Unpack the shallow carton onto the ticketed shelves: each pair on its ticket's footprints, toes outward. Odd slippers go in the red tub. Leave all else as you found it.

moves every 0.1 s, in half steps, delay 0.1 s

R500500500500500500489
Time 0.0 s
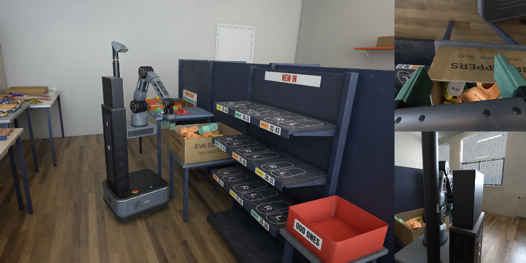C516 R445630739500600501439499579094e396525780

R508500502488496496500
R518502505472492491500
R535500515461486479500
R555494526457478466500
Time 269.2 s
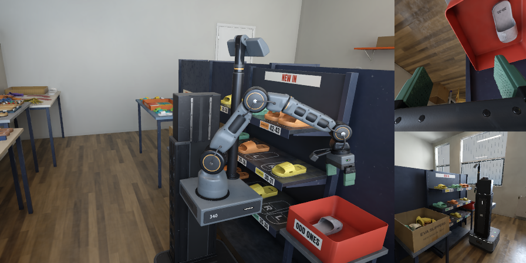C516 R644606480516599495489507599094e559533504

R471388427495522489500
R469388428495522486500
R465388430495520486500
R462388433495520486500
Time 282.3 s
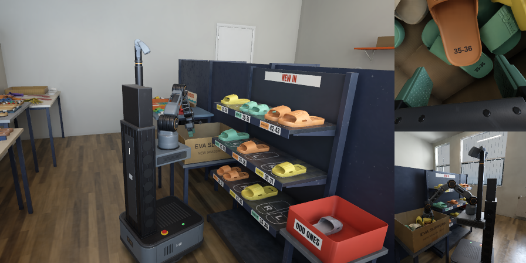C516 R492661787520598497488499401094e468554727

R505558497
R504530499
R502510498
hold
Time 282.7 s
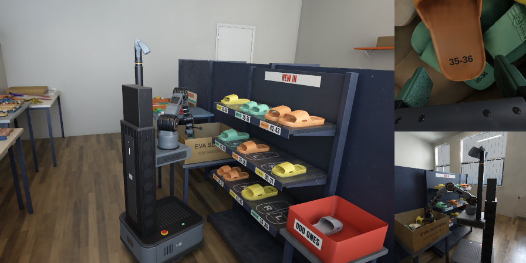C516 R493672786520598497488499401094e469561732

hold
R504522501498498500500
R506544501
R508550500
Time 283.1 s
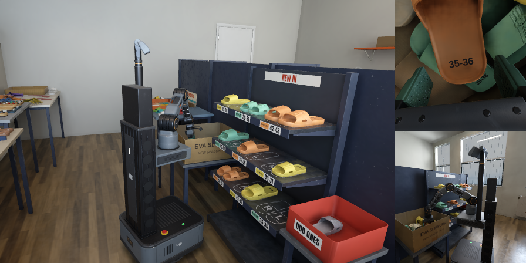C516 R493675786521598496489499401094e469562732

R508542500498500500500
R506536499
R506528499
R504516499
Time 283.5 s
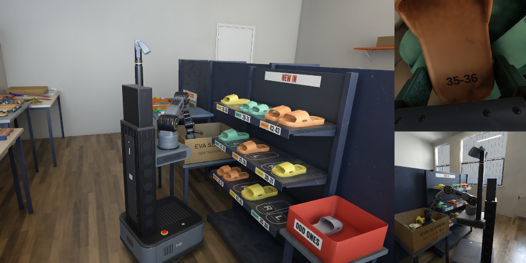C516 R495684786521598495489497401094e471570736

hold
hold
R500504498500500500460
R500504498498500500460
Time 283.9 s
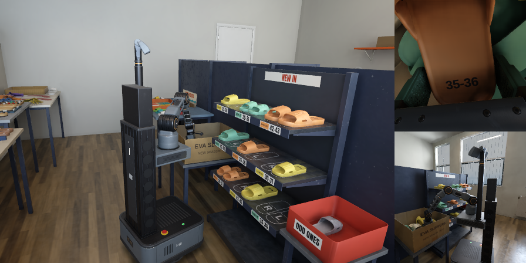C516 R495684786521598496489499401094e471570736

R500504498498500500460
R500504498498500500460
R501504496498500500460
R501504496498500500490
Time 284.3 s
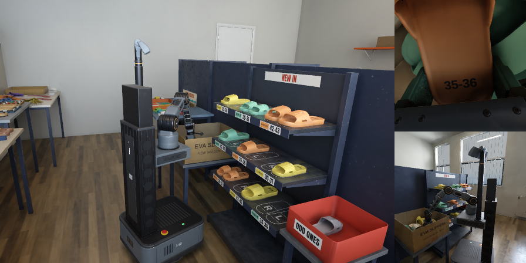C516 R495684787521598497489499401082e471570736

R493502497498500500490
R478500500496500501490
R465498502
R458496504
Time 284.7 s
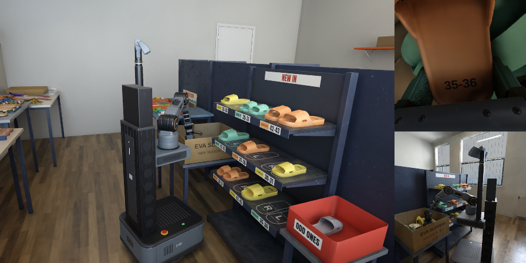C516 R492684787521598496489498401082e470570736

R459496502500500500500
R459498502
R469500500500500502512
R484504499
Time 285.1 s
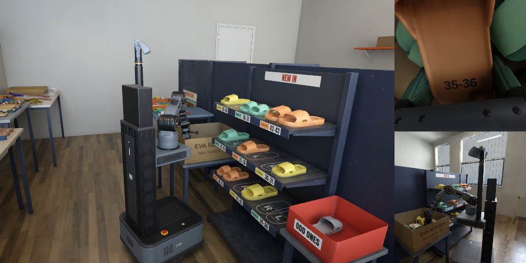C516 R484683788522597496489498401082e465569737

R494506499499500504500
hold
R500498500
hold
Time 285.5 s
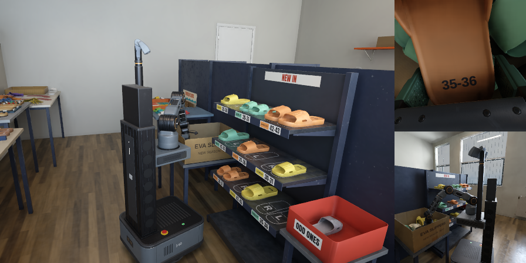C516 R483683787521598496489498401094e465569737

hold
hold
R511480498502512502500
R523458498501524504500
R529448499503532505500
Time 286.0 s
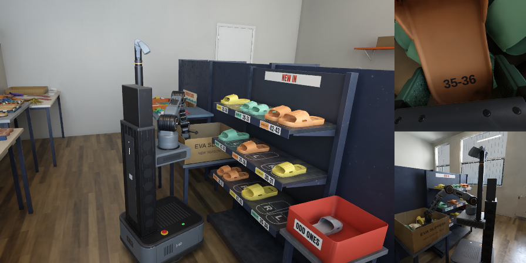C516 R484680787519598495483498401094e465568736

R529446499503534505500
R535440500504544509500
R540436503504554513500
R549444501501566518500
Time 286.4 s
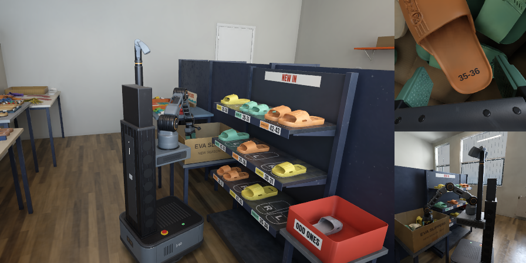C516 R491668787512599493455499411094e469561732

R552456495498574524500
R552472492496576530500
R551484491493576535500
R551500489493572539500
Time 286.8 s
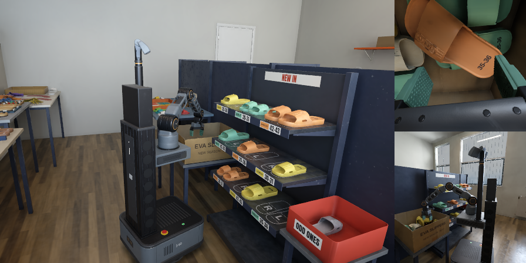C516 R502659787488599491416485448094e479561728

R551516487493568539500
R549526489493560539500
R545532490493552535500
R538536493497540528500
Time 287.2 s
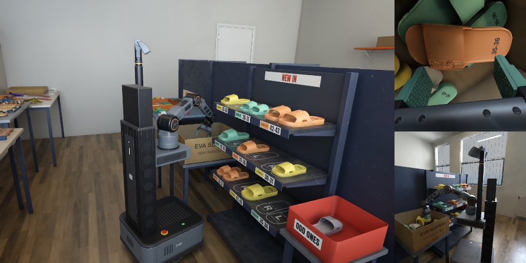C516 R513663785457590499410457493094e493570726

R529534497499528518500
R516522501500514508500
hold
R500500500500500500500
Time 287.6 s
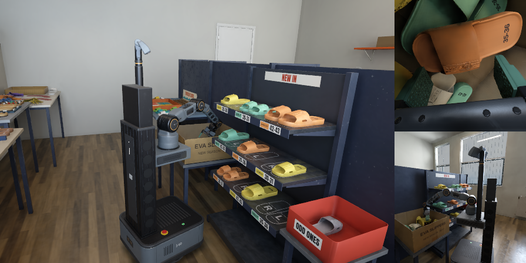C516 R518668784447584506416446510094e500580725

hold
hold
R488518500502498502500
R478534500503498505500
R475538501
